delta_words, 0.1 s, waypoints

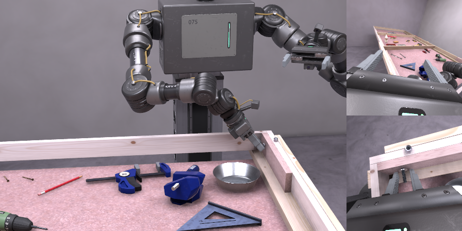R 280 735 1662, 64 77 5, 7 0 -100, 30. L 402 444 1621, -40 7 -91, -91 3 40, 110. Camera 1565, -1 35 94, 100 1 0

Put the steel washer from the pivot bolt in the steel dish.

R right 4 down 2 tipaway 0 L right 0
